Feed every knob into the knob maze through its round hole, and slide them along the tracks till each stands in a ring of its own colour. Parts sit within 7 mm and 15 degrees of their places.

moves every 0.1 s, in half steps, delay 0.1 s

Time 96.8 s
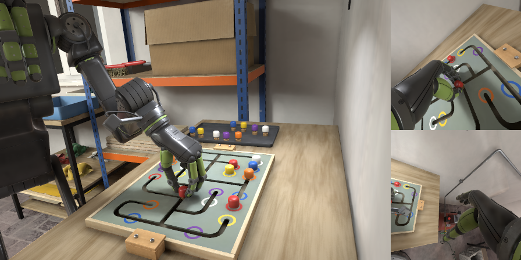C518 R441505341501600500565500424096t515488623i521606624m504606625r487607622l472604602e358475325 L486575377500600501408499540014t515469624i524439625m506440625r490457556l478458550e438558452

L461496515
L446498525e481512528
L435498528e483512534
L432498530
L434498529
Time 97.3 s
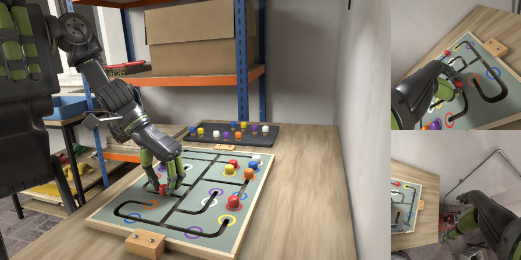C518 R441505341501600500565500424096t515488623i521606624m504606625r487607622l472604602e358475325 L471574382500600500408500540014t515469624i524439625m506440625r490457556l478458550e433561458

L441498526
L454498529
L473498537e475508530
L490498546e481506538
L510498555e494500548
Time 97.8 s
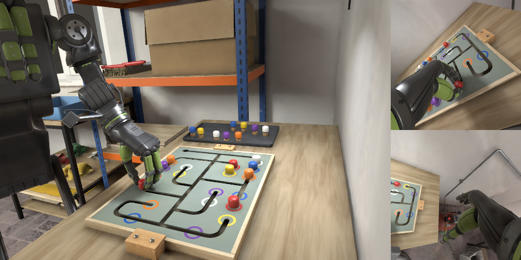C518 R441505341501600500565500424096t515488623i521606624m504606625r487607622l472604602e358475325 L461574390499600500408499540014t515469624i524439625m506440625r490457556l478458550e427563464

L523498558
L521498550
L514498535
L505498516
hold
